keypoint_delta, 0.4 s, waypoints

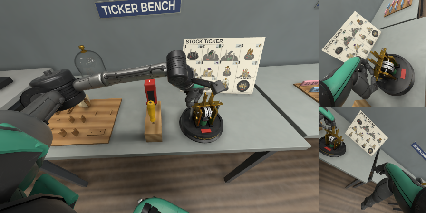R 472 186 98, 1 100 0, 6 0 100, 96, tips 15 -12 123, 21 106 124, 4 106 125, -13 107 122, -28 104 102. L 116 338 339, 1 100 0, -66 0 -75, 1, tips 18 -34 107, 19 -56 108, 7 -45 67, -10 -42 60, -22 -41 54. Base. Head 24 38. Camera 1283, -4 71 70, 100 6 0

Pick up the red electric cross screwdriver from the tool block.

R500500500t500500500i500500500m500500500 L500496500497500496503500503t500502500i499495500m500501506r500500502l500500502 B500500500
